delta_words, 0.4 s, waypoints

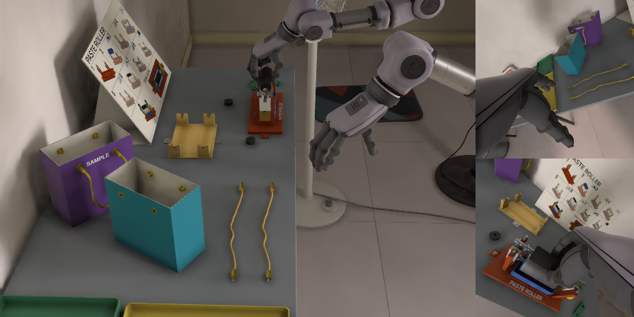R 51 922 1719, 0 100 1, -100 0 7, 25, tips 14 27 124, 22 67 126, 5 67 125, -12 43 56, -28 40 51. L 182 754 1088, 0 100 0, 98 0 19, 96, tips 15 12 123, 26 -105 124, 5 -106 125, -16 -106 122, -40 -102 103. Base. Camera 1041, -2 57 82, 100 3 0

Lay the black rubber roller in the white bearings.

R down 5 away 1 tipaway 0 close 15t502521493i499489497m500490496r500500500l500499501 L right 0
